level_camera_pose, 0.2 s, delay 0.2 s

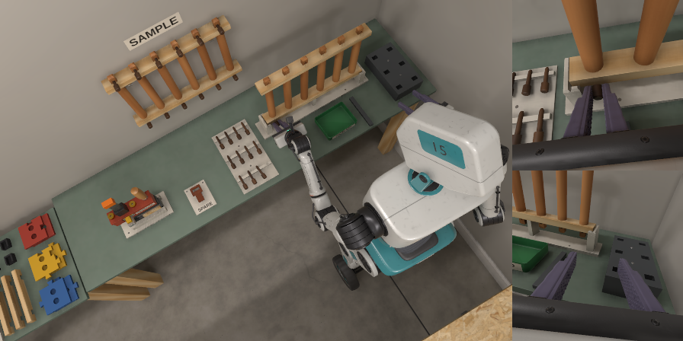R 452 1497 790, -60 26 75, 78 0 63, 70. L -88 1554 735, -37 66 66, 87 0 49, 17. Base. Camera 1631, -11 94 32, 99 12 0
R613874448440526575578500563070 L478889434463566566587500549017 B500500500

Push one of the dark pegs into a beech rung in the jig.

L478888433463565566587500549032
